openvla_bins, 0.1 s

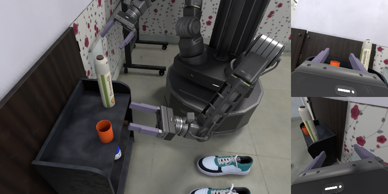R -162 -276 934, -59 80 -9, -79 -56 24, 110. L -42 62 636, -94 -23 -25, -1 -71 71, 79. Camera 1027, 0 -71 -71

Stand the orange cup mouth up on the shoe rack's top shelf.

done
